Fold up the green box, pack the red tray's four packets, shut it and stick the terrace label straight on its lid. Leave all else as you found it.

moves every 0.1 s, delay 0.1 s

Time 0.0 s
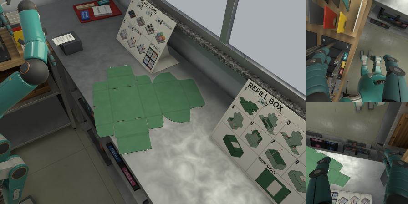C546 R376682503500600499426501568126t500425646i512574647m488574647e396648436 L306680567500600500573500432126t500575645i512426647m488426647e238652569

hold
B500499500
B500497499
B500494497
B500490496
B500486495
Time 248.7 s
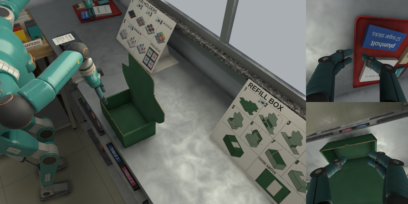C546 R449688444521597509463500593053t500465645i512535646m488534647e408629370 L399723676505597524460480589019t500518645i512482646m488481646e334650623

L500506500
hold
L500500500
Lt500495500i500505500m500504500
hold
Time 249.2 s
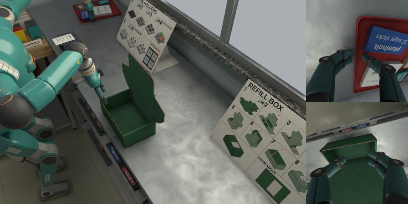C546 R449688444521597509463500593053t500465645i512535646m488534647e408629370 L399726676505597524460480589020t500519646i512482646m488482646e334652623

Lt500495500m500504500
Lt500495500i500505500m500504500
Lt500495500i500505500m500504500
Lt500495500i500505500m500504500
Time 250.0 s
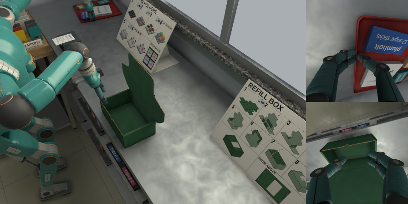C546 R449688444521597509463500593053t500465645i512535646m488534647e408629370 L399727676505597524460480589002t500508646i512488647m488490647e334652623

Lt500491494i500510496m500508496
L500501500t500484491i500515494m500514493
Lt500483491i500514494m500515493
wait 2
L497500497
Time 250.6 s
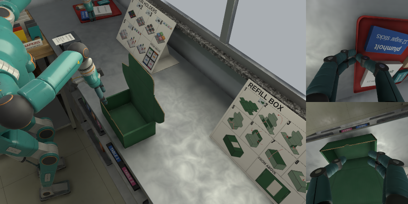C546 R449688444521597509463500593053t500465645i512535646m488534647e408629370 L399727676505597524460480589000t500505644i512491646m488491646e334652623

L493500493
L489500487499500499500
L484500482
L480501477498500499500
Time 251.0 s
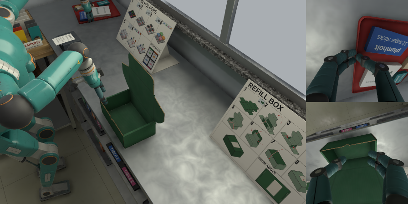C546 R449688444521597509463500593053t500465645i512535646m488534647e408629370 L395727672506597524460480590000t500505644i512491646m488491646e330650623

L476501473
L474501471498500499500
L473501470498500499500
L474501470497500499500
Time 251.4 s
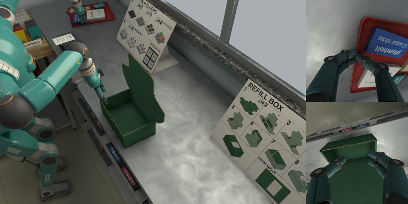C546 R449688444521597509463499593053t500465645i512535646m488534647e408629370 L385727660507597522460483590000t500505644i512492646m488491646e317644623

L474501470
L474501471497500500500
L473501471497500499500
L473501471
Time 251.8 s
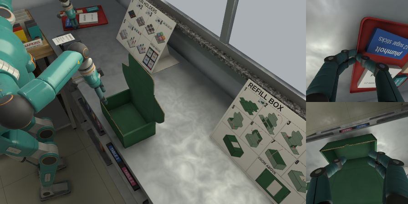C546 R449688444521597509463499593053t500465645i512535646m488534647e408629370 L374727648508598519460486591000t500505644i512492646m488491646e305637620

L475501472498500499500
L479501475e481491491
L482501480498500500500
L488500486
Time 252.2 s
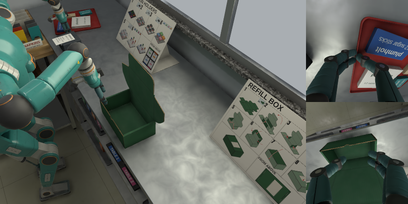C546 R449688444521597509463499593053t500465645i512535646m488534647e408629370 L364727636510598517461488591000t500505644i512492646m488491646e296631616

L491501491498500500500
L495501495
Lt500485492i500511495m500516493
hold
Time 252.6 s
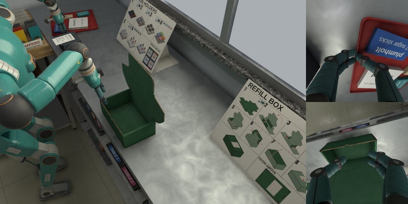C546 R449688444521597509463500593053t500465645i512535646m488534647e408628370 L360727633510598515461490591000t500505644i512492646m488490646e292629614

hold
Lt500492497i500506498m500508497
L500499501t500499500i500501500m500501500
L500494501t500501500i500498500m500499500
L500486502i500500499
L496475510t500501499i500499499m500499499
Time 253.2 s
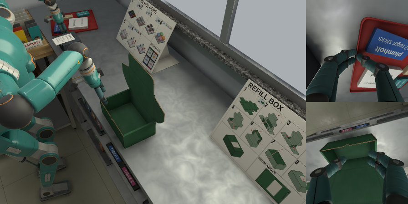C546 R449688444521597509463500593053t500465645i512535646m488534647e408628370 L360725633510598515461490591000t500506645i512491646m488490647e292628613

L491468520t500506500i500496500m500496500
L485470536499501501500t500515501i500487501m500488500
L483477550498504501500t500507501i500495501m500495501
L484487560496506501500t500512501i500489501m500490501
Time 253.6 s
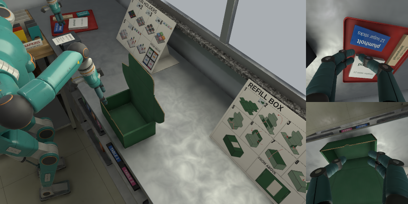C546 R449688444521597509463499593053t500465645i512535646m488534647e408628370 L356713644510599514462491592014t500515645i512484646m488484646e287625610

L485495564495507501500t500505500i500495500m500496500
L487498563495507501500t500512500i500487500m500488500
L488498559496507501500t500507500i500495500m500495500
L490499550497506501500t500508500i500493500m500492500
